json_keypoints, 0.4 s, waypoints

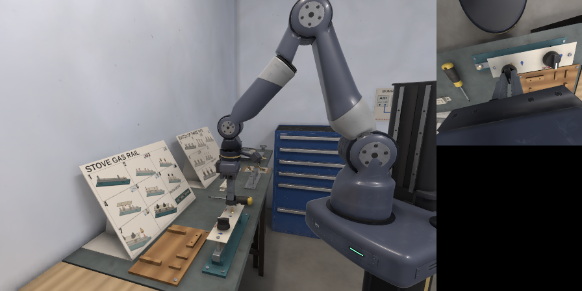R 355 -217 137, 0 -1 -100, 56 83 0, 11. Base. Camera 631 390 438, -36 -91 -20, -93 37 -2
{"arm": {"points": [354.3, -215.8, 256.6, 345.9, -229.3, 136.7, 363.2, -203.9, 136.6]}, "base": [0.0, 0.0, 0.000]}

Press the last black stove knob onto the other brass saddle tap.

{"arm": {"points": [354.5, -206.5, 251.9, 348.8, -214.2, 131.9, 361.8, -198.9, 132.0]}, "base": [0.0, -0.2, 0.000]}
